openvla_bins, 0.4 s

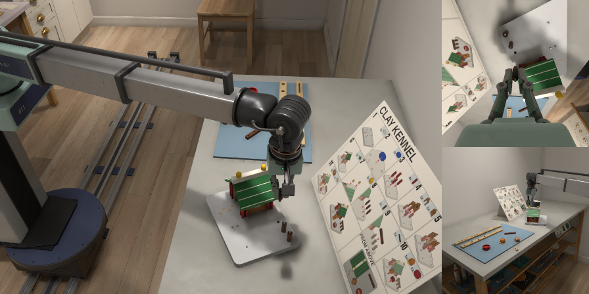R 141 103 928, 4 70 71, -100 3 3, 11. Camera 826, -4 -75 -66

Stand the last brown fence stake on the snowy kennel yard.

130 158 154 128 128 128 19
